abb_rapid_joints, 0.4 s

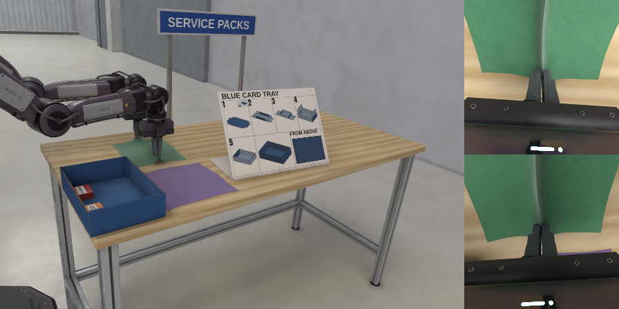R joints 41 -11 -14 53 13 -95 -82, 631 -66 33, 0 0 -100, 100 -4 0, 2. L joints 40 -5 -7 57 0 -96 -84, 639 143 33, 0 0 -100, -100 5 0, 2. Torso joints 757. Base. Camera 145 -1212 533, 54 76 -37, 83 -56 7
T_ROB_R: MoveAbsJ [41.4,-11.2,-14.1,52.9,12.5,-95.1,-82.4], vmax, fine, tool0;
T_ROB_R: g_MoveTo 2.0;
T_ROB_L: MoveAbsJ [40.1,-5.3,-6.6,56.5,0.2,-96.4,-84.3], vmax, fine, tool0;
T_ROB_L: g_MoveTo 2.0;
Set_torso [756.6];
Set_base [0.0,0.0,0.0];

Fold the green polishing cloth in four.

T_ROB_R: MoveAbsJ [41.3,-11.3,-14.6,52.5,16.1,-94.7,-85.4], vmax, fine, tool0;
T_ROB_R: g_MoveTo 0.0;
T_ROB_L: MoveAbsJ [39.9,-5.3,-6.9,56.2,1.2,-96.0,-85.1], vmax, fine, tool0;
T_ROB_L: g_MoveTo 1.3;
Set_torso [792.3];
Set_base [0.0,0.1,0.0];
